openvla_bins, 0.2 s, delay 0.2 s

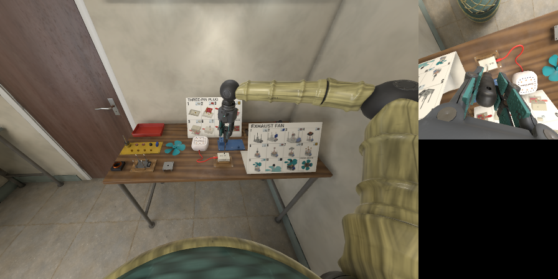R 88 -36 749, 0 75 66, -84 -35 41, 31. Camera 710, 0 -75 -66

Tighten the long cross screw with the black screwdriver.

130 128 128 128 69 77 52
